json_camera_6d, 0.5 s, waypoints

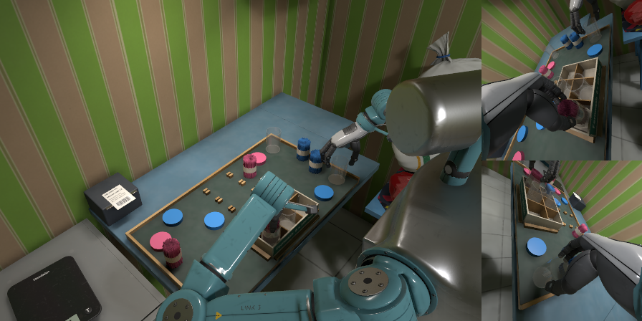R 308 6 1130, 2 77 64, -100 4 -2, 58, tips 15 10 124, 22 83 125, 4 83 125. L 78 150 927, 2 78 63, 3 63 -78, 40, tips 15 -18 125, 21 -73 125, 4 -73 125. Base. Camera 824, -2 -77 -64
{"right": {"position": [0.308, 0.006, 1.130], "rotation": [0.037, 0.642, -0.766, -0.999, 0.036, -0.019], "gripper": 0.058, "thumb": [0.015, 0.010, 0.124], "index": [0.022, 0.083, 0.125], "middle": [0.004, 0.083, 0.125]}, "left": {"position": [0.078, 0.150, 0.927], "rotation": [0.999, -0.037, 0.012, 0.032, 0.631, -0.775], "gripper": 0.040, "thumb": [0.015, -0.018, 0.125], "index": [0.021, -0.073, 0.125], "middle": [0.004, -0.073, 0.125]}, "base": [0.000, 0.000, 0.000]}

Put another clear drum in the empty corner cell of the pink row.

{"right": {"position": [0.308, 0.007, 1.131], "rotation": [0.032, 0.648, -0.761, -0.999, 0.035, -0.012], "gripper": 0.041, "thumb": [0.015, 0.018, 0.124], "index": [0.021, 0.074, 0.125], "middle": [0.004, 0.074, 0.125]}, "left": {"position": [0.078, 0.149, 0.926], "rotation": [0.999, -0.035, 0.014, 0.033, 0.640, -0.768], "gripper": 0.044, "thumb": [0.015, -0.015, 0.125], "index": [0.021, -0.076, 0.125], "middle": [0.004, -0.076, 0.125]}, "base": [0.000, 0.000, 0.000]}
